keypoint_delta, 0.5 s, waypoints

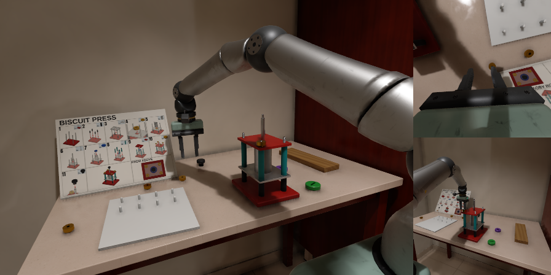R -79 267 840, 1 100 0, -99 1 -13, 40. Base. Camera 387, -1 24 97, 100 6 0

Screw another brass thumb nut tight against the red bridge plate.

R460571529492500521507500478 B500500500
